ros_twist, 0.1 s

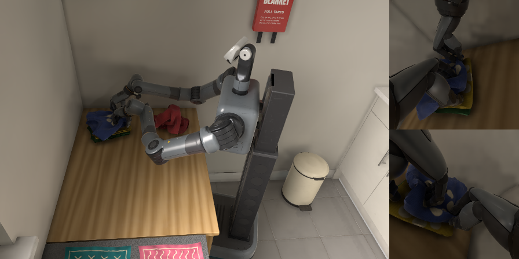R 710 -203 57, 9 4 -100, 87 48 9, 2, tips 13 34 124, 24 51 125, 6 54 125, -13 49 122. L 644 -123 55, 8 -5 -100, -88 46 -10, 44, tips 17 -16 123, 26 -77 124, 6 -77 124, -15 -77 121. Base. Camera 94 1116 1156, 9 -76 -65, -98 -18 8

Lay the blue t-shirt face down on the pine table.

right_twist: {linear: {x: 0.000, y: 0.000, z: 0.000}, angular: {x: 0.00, y: 0.00, z: 0.00}}
right_gripper: {position: 0.000}
right_thumb: {thumb_x: 0.000, thumb_y: 0.000, thumb_z: 0.000}
right_index: {index_x: 0.000, index_y: 0.000, index_z: 0.000}
right_middle: {middle_x: 0.000, middle_y: 0.000, middle_z: 0.000}
right_ring: {ring_x: 0.000, ring_y: 0.000, ring_z: 0.000}
left_twist: {linear: {x: -0.010, y: 0.004, z: 0.019}, angular: {x: 0.00, y: 0.00, z: 0.00}}
left_gripper: {position: 0.044}
left_thumb: {thumb_x: 0.000, thumb_y: 0.000, thumb_z: 0.000}
left_index: {index_x: 0.000, index_y: 0.000, index_z: 0.000}
left_middle: {middle_x: 0.000, middle_y: 0.000, middle_z: 0.000}
left_ring: {ring_x: 0.000, ring_y: 0.000, ring_z: 0.000}
cmd_vel: {linear: {x: 0.000, y: 0.000}, angular: {z: 0.00}}
